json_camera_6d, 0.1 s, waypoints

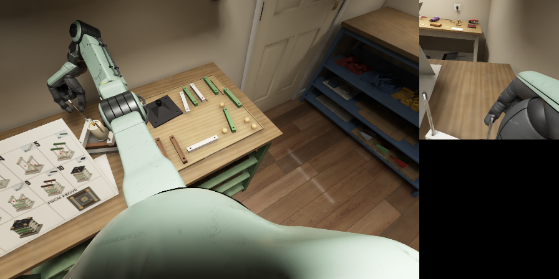R -512 -121 665, 5 86 50, -99 9 -6, 13, tips 20 34 148, 21 79 150, 8 52 82, -14 48 75. Base. Camera 628, 0 -55 -83
{"arm": {"position": [-0.512, -0.121, 0.665], "rotation": [0.097, 0.498, -0.862, -0.994, 0.094, -0.058], "gripper": 0.013, "thumb": [0.020, 0.034, 0.148], "index": [0.021, 0.079, 0.150], "middle": [0.008, 0.052, 0.082], "ring": [-0.014, 0.048, 0.075]}, "base": [0.000, 0.000, 0.000]}

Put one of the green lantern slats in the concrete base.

{"arm": {"position": [-0.508, -0.151, 0.623], "rotation": [0.098, 0.494, -0.864, -0.994, 0.097, -0.057], "gripper": 0.012, "thumb": [0.020, 0.033, 0.148], "index": [0.021, 0.079, 0.150], "middle": [0.007, 0.052, 0.088], "ring": [-0.014, 0.048, 0.079]}, "base": [0.000, 0.000, -0.001]}
